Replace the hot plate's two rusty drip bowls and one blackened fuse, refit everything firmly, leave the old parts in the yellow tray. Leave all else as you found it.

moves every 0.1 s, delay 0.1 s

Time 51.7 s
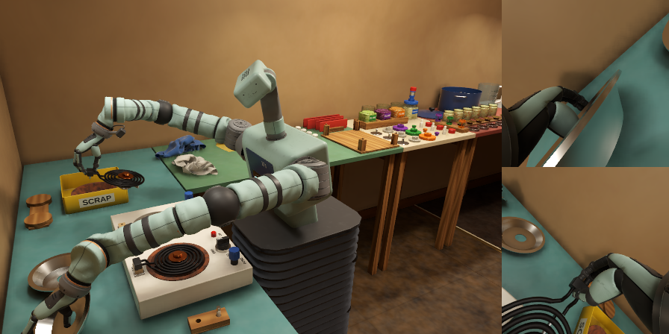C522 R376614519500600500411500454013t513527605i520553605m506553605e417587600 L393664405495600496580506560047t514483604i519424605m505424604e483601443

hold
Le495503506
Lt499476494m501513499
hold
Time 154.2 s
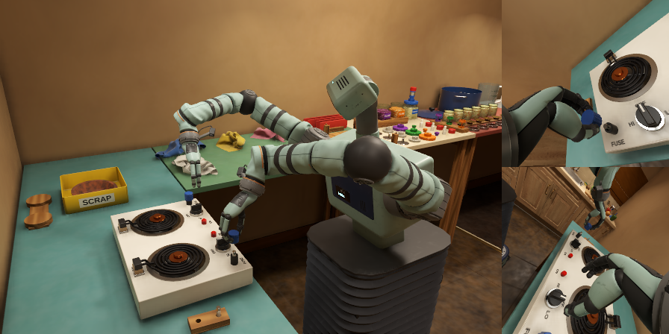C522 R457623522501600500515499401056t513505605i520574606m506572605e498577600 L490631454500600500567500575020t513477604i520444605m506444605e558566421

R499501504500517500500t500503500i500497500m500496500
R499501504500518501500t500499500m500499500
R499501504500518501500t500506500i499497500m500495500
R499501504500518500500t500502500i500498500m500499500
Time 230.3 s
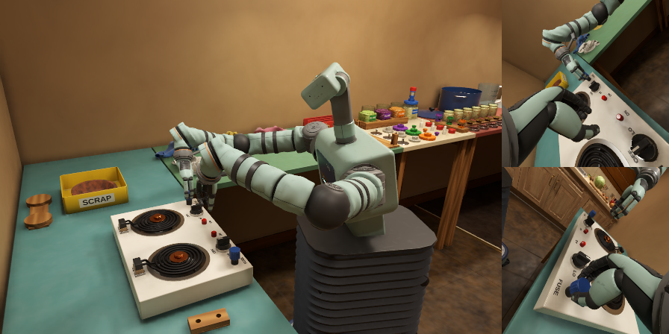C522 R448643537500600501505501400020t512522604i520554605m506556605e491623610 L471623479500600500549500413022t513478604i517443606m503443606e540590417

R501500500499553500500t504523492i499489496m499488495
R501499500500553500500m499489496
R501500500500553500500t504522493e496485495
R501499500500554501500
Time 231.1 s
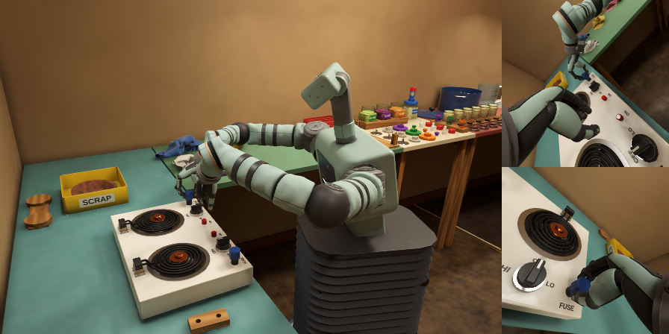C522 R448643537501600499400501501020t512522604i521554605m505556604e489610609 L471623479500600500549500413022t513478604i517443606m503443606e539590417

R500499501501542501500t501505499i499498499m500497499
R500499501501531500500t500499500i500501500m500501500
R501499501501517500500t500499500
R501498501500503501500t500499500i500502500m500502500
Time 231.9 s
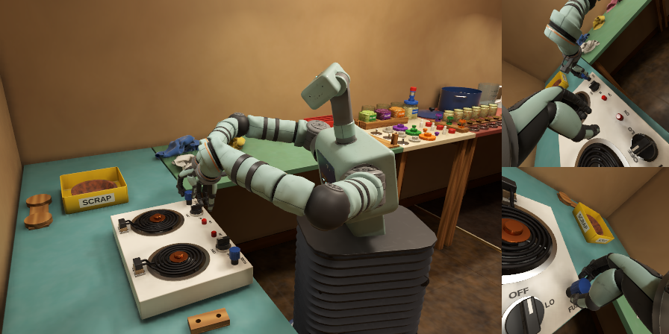C522 R448643536500600500413500549028t512518604i520558605m505560605e489600598 L471623479500600500549500413022t513478604i517443606m503443606e540590417

R502499502500448500500i500502501
R501499502500447500500
R501499502499447500500
R501498501499447500500
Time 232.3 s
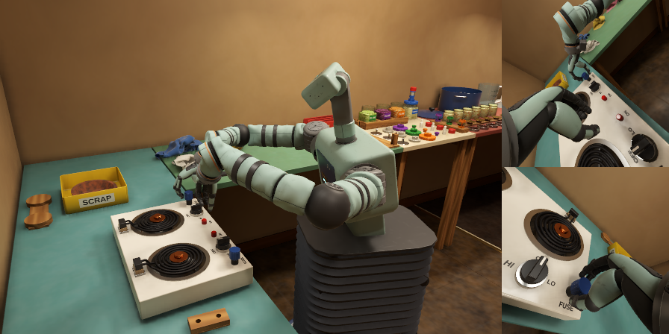C522 R448643537500600501406501465034t513516604i520562606m505563605e492617616 L471623479500600500549500413022t513478604i517443606m503443606e540590417

R501498501499446500500
R501499501499446500500e501518495
R500499501500447500500
R501499500500447500500
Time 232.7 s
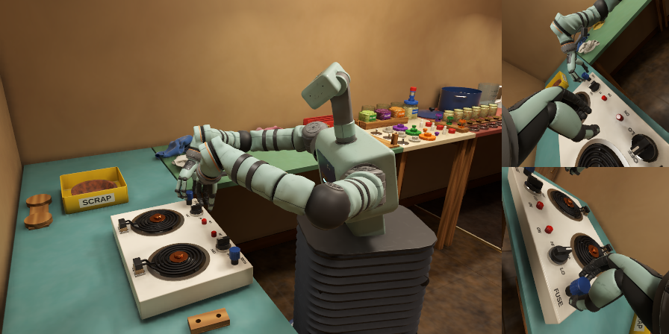C522 R448643537500600500461500408034t513516604i520562606m505563605e492624616 L471623479500600500549500413022t513478604i517443606m503443606e540590417

R501498500500446500500
R501499500500448500500t500503500i500496500m500498501
R501498500499458500500t500505500i500494500m500496501
R502498500500470501500t500505500i500494500m500495500
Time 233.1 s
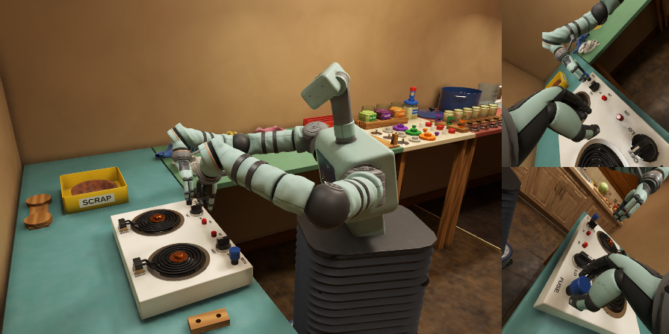C522 R448643537501600500538500408031t513517604i520560606m505562605e489620601 L471623479500600500549500413022t513478604i517443606m503443606e540590417

R502498501500484501500t500505500m500494500
R502498501500497500500t500502500m500498500
R502499501501511500500t501511497i499493498m500495498
R501499502501524500500t502522493i498488496m500491496
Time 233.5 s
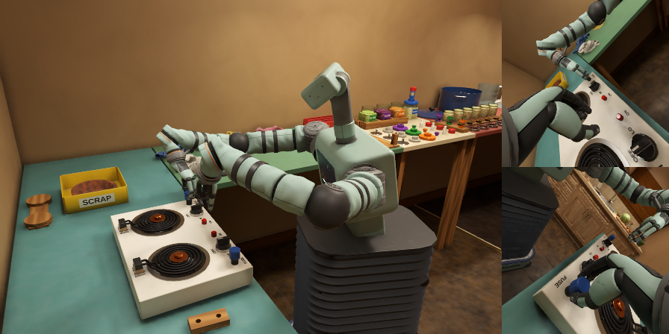C522 R448643537500600500554500416024t513520605i521556606m505557606e489619599 L471623479500600500549500413022t513478604i517443606m503443606e540590417

R501498502500538500500t503528489i497485495m500488495
R501498501500548500500t504529488i497484494m499487494e508516536
R501498501500553501500t504529487
R501498501500554501500t504528488
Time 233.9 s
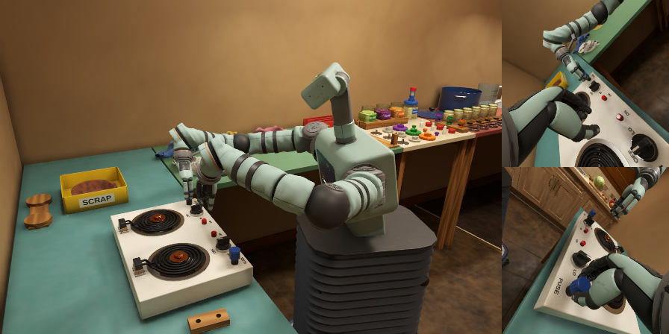C522 R448644537500600501495501400020t513523604i520555605m505555604e492624614 L471623479500600500549500413022t513478604i517443606m503443606e540590417

R501498501499553500500t503525490i498485495m500489495e504493517
R501498500499553500500t502522491i498486495m501490496
R501498500500553500500t502519493i498488496m501492497
R501498500500553500500t502517495i498490497m500493498
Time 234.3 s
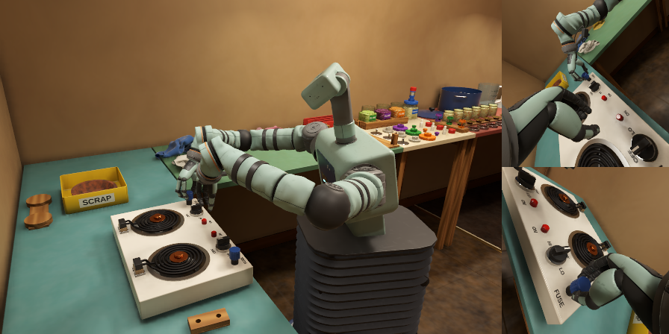C522 R448644537500600501424501435020t512523604i520555605m505556604e492618618 L471623479500600500549500413022t513478604i517443606m503443606e540590417

R501498500499553500500t502516495m500494498
R501498501499554500500t502515495i499491497
R501499501500554500500
R501498501501552500500t502513497i499493498m500495498
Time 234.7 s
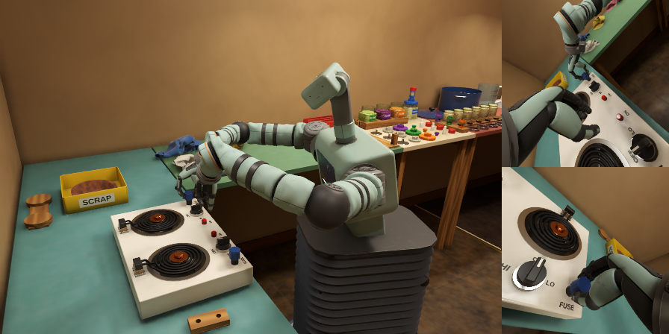C522 R448644537500600500400500501020t512522604i520555605m505556605e490609610 L471623479500600500549500413022t513478604i517443606m503443606e539590417

R501498501500542500500t501505500i499498500m500498500
R501498501500530501500t499500500i499501500m500501500
R501498501500517501500t500499500i499502500m500502500
R501498501500504500500i500502500m500502500e500503495
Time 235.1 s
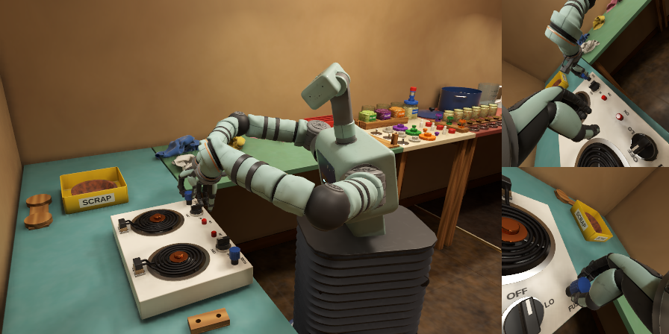C522 R448644537499600500422499563023t511520604i520556605m505557605e489595593 L471623479500600500549500413022t513478604i517443606m503443606e539590417

R501498501500489499500t501498500i500503500m500502500e498514509
R502499501499476500500t501496500i500505500m500505500
R502500501499463500500i500505500
R501498501500452500500
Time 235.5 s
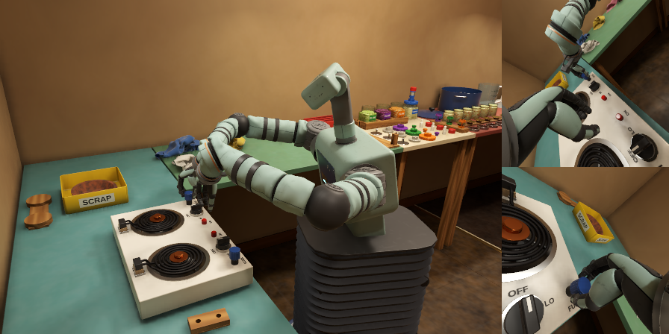C522 R448644537500600500409500542030t512518604i520560605m505561605e489604602 L471623479500600500549500413022t513478604i517443606m503443606e539590417

R501498502500448500500
R501498502499447500500
R501499501499446500500
R501499501500446500500
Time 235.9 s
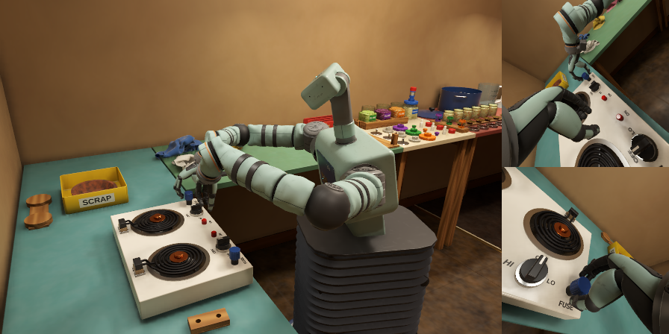C522 R448643537501600501406501465034t512516604i520563605m505563605e492617616 L471623479500600500549500413022t513478604i517443606m503443606e540590417

R500499501499447500500
R500499500499447500500
R501498500499447500500e498513483
R501498500499446500500
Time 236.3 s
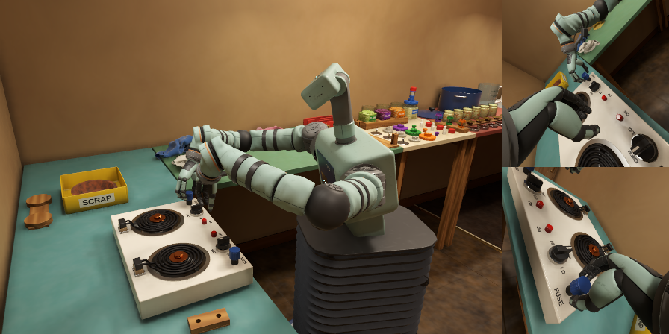C522 R448644537500600501461501408034t512516604i520563605m505563605e492624616 L471623479500600500549500413022t513478604i517443606m503443606e540590417

R501499500500446500500
R501499500500449501500t500503500i500497500m500498500
R502498500500458501500t500506500i500495500m500496500
R502498500500470500500i500495500m500496500
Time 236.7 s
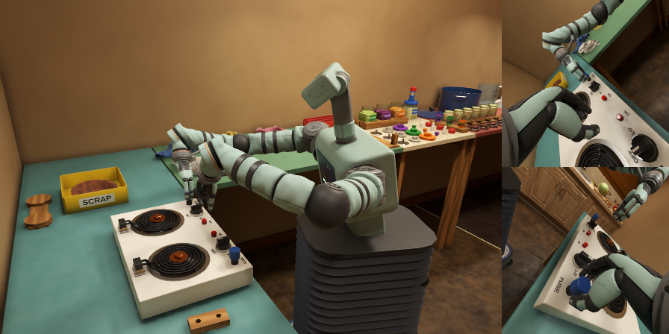C522 R448644537500600500531500405033t512516604i520562605m505562605e490621604 L471623479500600500549500413022t513478604i517443606m503443606e540590417

R502498501500484500500t500504500i500495500m500496500
Rt500499500i500496500m500496500
Rt501506498i499497499m500498499
R501498501t502519494i499492497m500493497
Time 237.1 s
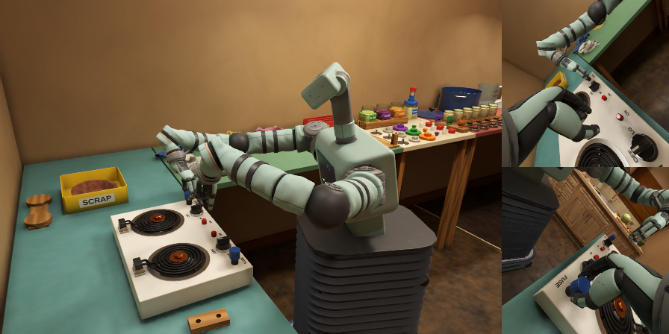C522 R448644537500600500556499417024t512520605i520557606m505557605e489618597 L471623479500600500549500413022t513478604i517443606m503443606e540590417

Rt503530488i498486495m499488495
Rt503531488i498485495m499487495
Rt504530488i498484495m499487495
Rt504527489i498485495m500488495
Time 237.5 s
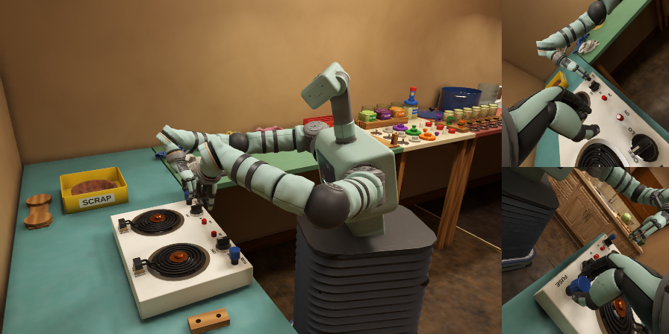C522 R448644537500600500556500417020t512523604i520556605m504556604e489618597 L471623479500600500549500413022t513478604i517443606m503443606e540590417

Rt503521493i498488497m500491497
R503497501t503520493i498489497m500492497
Rt502518494i498490497m500493497
Rm500493497
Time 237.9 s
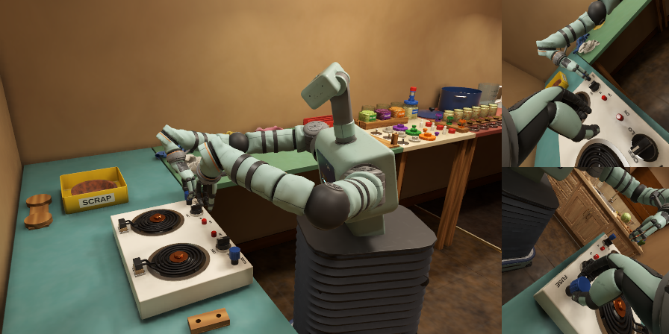C522 R448643537500600500556500417020t512523604i520556605m505556604e489618597 L471623479500600500549500413022t513478604i517443606m503443606e540590417

Rt503518494
Rt503514496i499492498m500494498
R502498500500506500500t503518494i498490497m500493497
R502498500500517500500t503522493i498488497m500491497
R502498501500530500500t503525491i498487496m500490496
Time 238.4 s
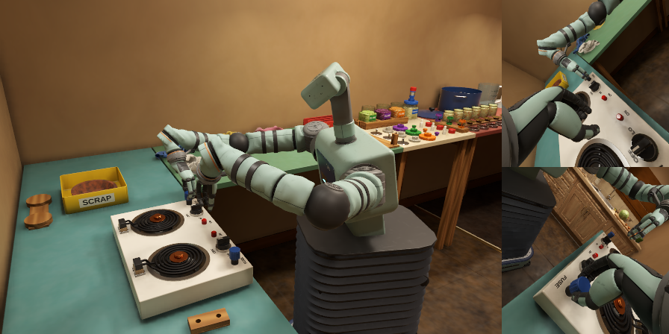C522 R448644537500600500546500411021t512522604i520556605m505555604e489619600 L471623479500600500549500413022t513478604i517443606m503443606e540590417

R502498501500543500500t503522492i498489496m500492497
R502498501500551500500t504523492i498488496
R502498501500553501500e508505531
R502498501499554501500t504524491m500491496
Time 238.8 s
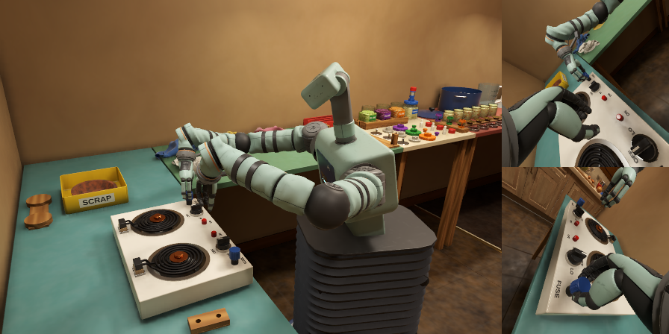C522 R448644537500600501485501401020t512523604i520556605m505556604e491623612 L471623479500600500549500413022t513478604i517443606m503443606e540590417

R502498501499554500500t504525491i499487496m500490496
R502498500499553500500e498486500
R502498500500553500500
R502498500500554500500
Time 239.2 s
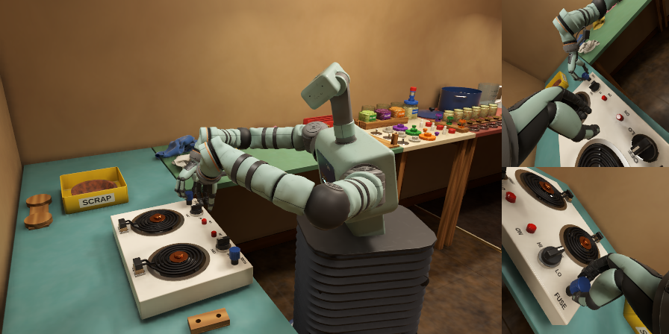C522 R448644537501600500412501452020t511523604i521556605m506556605e492616617 L471623479500600500549500413022t513478604i517443606m503443606e540590417

R502498500500554500500t504522492m499490496
R501498500501554500500t505521493i498488496m499491497
R501498500501553500500t504520493
R501498500501547501500t502510497i499494498m500496498
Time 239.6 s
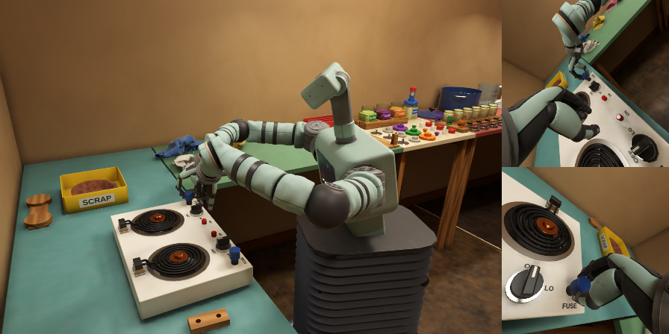C522 R448644537501600499402501521020t512523604i521556605m505556604e489607608 L471623479500600500549500413022t513478604i517443606m503443606e540590417

R501498501501537501500t499500500i500499500m501500500
R501497501501524501500t500499500i500501500m501501500
R501497501501511500500t500499500i500502500m500501500
R501498501500497500500t500499500i500502500m500502500
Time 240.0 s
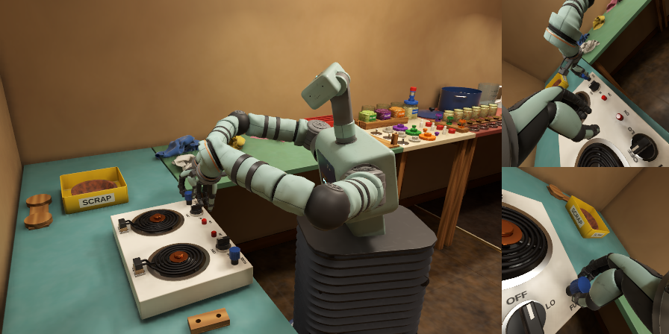C522 R448644537500600500423500564024t511521604i521558605m506558605e489595593 L471623479500600500549500413022t513478604i517443606m503443606e540590417

R501498502500483500500t500498500i500503500m500502500
R501498502500469500500t501495500i499504500m500505500e497529525
R501499501500456500500m500504500
R501499502500449500500m500502500
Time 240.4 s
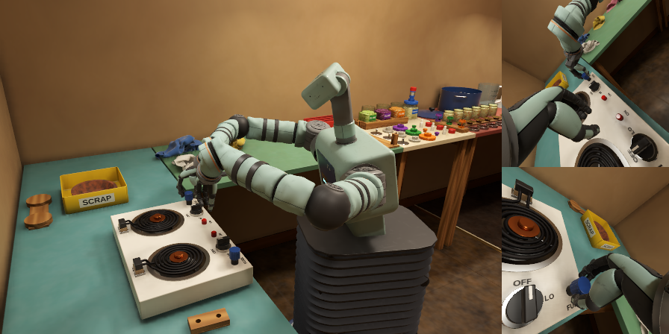C522 R449644537500600500406500534031t511518604i521561605m506562605e489601600 L471623479500600500549500413022t513478604i517443606m503443606e540590417

R501498502500447500500t501499500
R501498501499447500500
R501499501499447500500
R501499501499447500500
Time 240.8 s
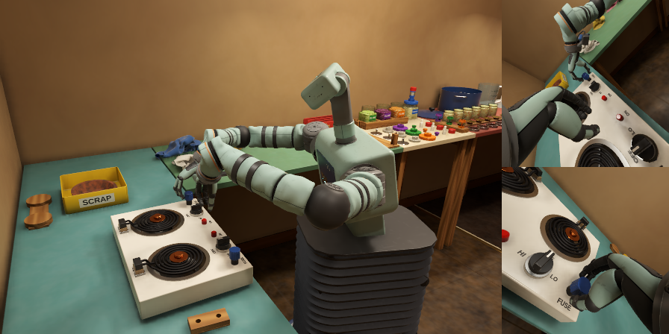C522 R449644537501600501415501447034t512516604i520562605m506563605e492618617 L471623479500600500549500413022t513478604i517443606m503443606e540590417

R500498501499446500500
R500498501499446500500
R500499500499447500500
R501499500500447500500
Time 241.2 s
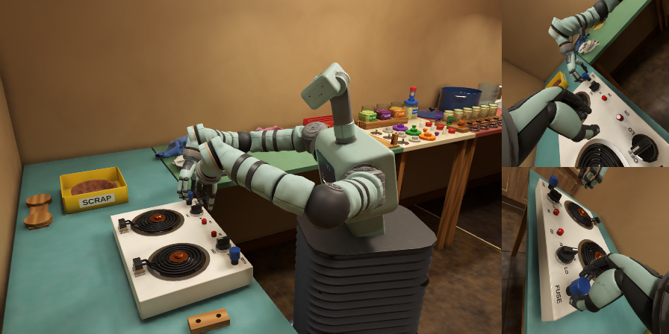C522 R448644537501600500481500402034t512516604i520562605m506563605e492623615 L471623479500600500549500413022t513478604i517443606m503443606e540590417

R501499500500447501500
R502498500499452501500t500504500i500495500m500496500
R502498500500463501500
R502498500500477501500t500504500i500495500m500496500
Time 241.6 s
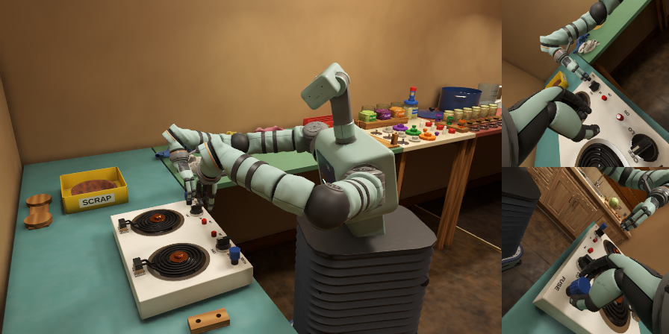C522 R448644537500600500544499410030t512518604i520560605m506561605e489620603 L471623479500600500549500413022t513478604i517443606m503443606e540590417

Rt500503500i500496500m500496500
R502498501501505500500t500499500m500496500
R501498502501517500500t501506499i499497499m500498499
R501499502500530500500t502518495i499491497m499494497
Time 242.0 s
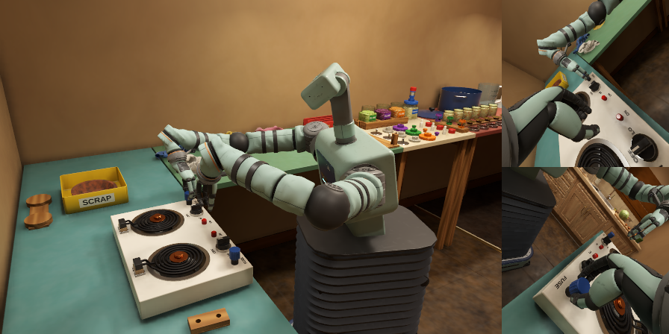C522 R448643537500600500550500413025t512519604i520556606m506556605e489618599 L471623479500600500549500413022t513478604i517443606m503443606e540590417

R501499502500544500500t503529489i498486495m499488495e507516533
R501498501500551500500t504530488i498485495m499488495
R502498501499553500500t504530488i497483494m500486495
R502498501499553500500
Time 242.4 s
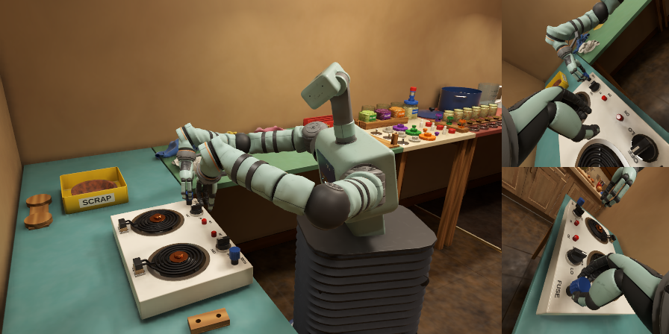C522 R448644537500600501484501401020t513523604i521555605m504556604e491623612 L471623479500600500549500413022t513478604i517443606m503443606e540590417

R501499500500552500500e502490511
R502499500500553500500t503526489i497484494m500487494
R502499500500554500500t503523491i498486496m500490496
R501499500500553500500t502520493i498488496m500491496
